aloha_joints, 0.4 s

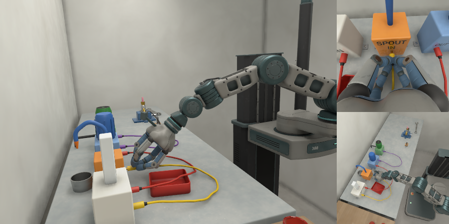R joints -3 111 59 61 -7 13 130, 46 -671 55, -12 -73 -67, -63 58 -52, 6, tips 0 -10 158, 10 0 159, 0 15 157, -16 0 157. Torso joints 582. Base. Camera 810 -819 391, -92 33 -21, 34 94 -6
[-0.045, 1.932, 1.024, 1.056, -0.121, 0.234, 2.268, 0.04, 0.000, -0.010, 0.158, 0.010, 0.000, 0.159, 0.000, 0.015, 0.157, -0.016, 0.000, 0.157, 0.582, 0.000, 0.000, 0.000]

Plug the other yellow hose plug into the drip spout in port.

[-0.024, 1.909, 1.080, 1.018, -0.127, 0.126, 2.270, 0.00, 0.000, -0.003, 0.155, -0.001, 0.000, 0.153, 0.000, 0.008, 0.154, -0.009, 0.000, 0.154, 0.582, 0.000, 0.000, 0.000]
